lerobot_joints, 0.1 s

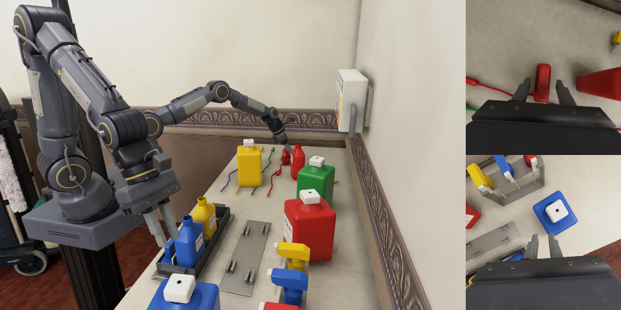R joints -57 21 -80 115 3 32 -3, 438 -340 253, 35 -13 -93, -35 -94 0, 20. L joints 41 58 -12 45 20 40 -47, 578 664 76, 47 11 -88, 24 -97 0, 52. Torso joints 583. Base. Camera 707 -747 593, -28 89 -35, 96 28 -4
{"right_j1.pos": -56.7, "right_j2.pos": 20.5, "right_j3.pos": -79.8, "right_j4.pos": 115.1, "right_j5.pos": 3.1, "right_j6.pos": 31.5, "right_j7.pos": -2.6, "right_grip.pos": 19, "left_j1.pos": 41.4, "left_j2.pos": 58.2, "left_j3.pos": -12.2, "left_j4.pos": 44.9, "left_j5.pos": 19.8, "left_j6.pos": 40.0, "left_j7.pos": -46.6, "left_grip.pos": 47, "t1.pos": 582.6, "forward.pos": 0.0, "left.pos": 0.0, "turn_left.pos": 0.0}

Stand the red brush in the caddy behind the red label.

{"right_j1.pos": -56.7, "right_j2.pos": 20.5, "right_j3.pos": -79.8, "right_j4.pos": 115.1, "right_j5.pos": 3.1, "right_j6.pos": 31.5, "right_j7.pos": -2.6, "right_grip.pos": 19, "left_j1.pos": 41.3, "left_j2.pos": 58.4, "left_j3.pos": -12.3, "left_j4.pos": 44.4, "left_j5.pos": 19.7, "left_j6.pos": 40.3, "left_j7.pos": -46.4, "left_grip.pos": 11, "t1.pos": 582.6, "forward.pos": -0.2, "left.pos": 0.0, "turn_left.pos": 0.0}
